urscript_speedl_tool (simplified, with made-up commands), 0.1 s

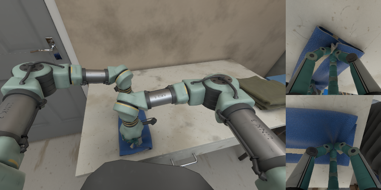R -39 522 269, 4 100 1, -29 2 -96, 3, tips 0 -10 148, 9 5 148, -8 4 148. L -71 521 436, 7 100 1, 29 -3 96, 0, tips 0 5 148, 11 -8 149, -5 -4 148. Base. Head 6 42. Camera 1330, 0 67 74, 100 0 0

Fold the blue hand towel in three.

right: speedl(in_tool([-0.002, -0.002, -0.028, 0.05, 0.03, 0.00]), a=5)
right: rq_move(182)
right: set_thumb([0.000, 0.000, 0.000])
right: set_index([0.000, 0.000, 0.000])
right: set_middle([0.000, 0.000, 0.000])
left: speedl(in_tool([0.004, -0.005, -0.024, -0.01, -0.05, 0.00]), a=5)
left: rq_move(175)
left: set_thumb([0.000, 0.000, 0.000])
left: set_index([0.000, 0.000, 0.000])
left: set_middle([0.000, 0.000, 0.000])
set_base([0.000, 0.000, 0.00])
set_head([0.00, 0.00])
